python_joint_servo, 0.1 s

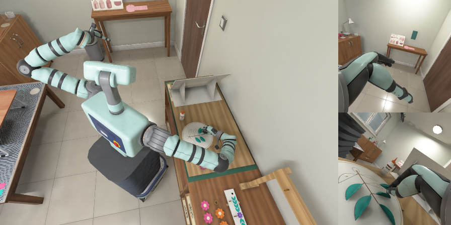R joints 31 78 -57 77 -36 81 44, 395 -353 58, 1 55 -84, 22 81 54, 0, tips 13 33 105, 15 41 105, 6 37 56. L joints 76 143 -26 136 -111 86 -73, 330 386 540, 80 -17 -57, -21 -98 0, 81, tips 13 10 103, 18 -89 104, 3 -89 105. Torso joints 266. Base. Camera -171 -441 1065, 45 31 -83, 59 -81 1
right.servo_j([0.538, 1.356, -0.990, 1.337, -0.634, 1.410, 0.771])
right.gripper.move(0.000)
right.move_thumb(0.013, 0.033, 0.105)
right.move_index(0.015, 0.041, 0.105)
right.move_middle(0.006, 0.037, 0.056)
left.servo_j([1.329, 2.496, -0.458, 2.379, -1.930, 1.505, -1.269])
left.gripper.move(0.081)
left.move_thumb(0.013, 0.010, 0.103)
left.move_index(0.018, -0.089, 0.104)
left.move_middle(0.003, -0.089, 0.105)
torso.move(0.266)
base.move(0.000, 0.000, 0.000)

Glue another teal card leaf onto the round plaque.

right.servo_j([0.620, 1.342, -1.044, 1.381, -0.766, 1.417, 0.801])
right.move_thumb(0.014, 0.040, 0.103)
right.move_index(0.015, 0.038, 0.103)
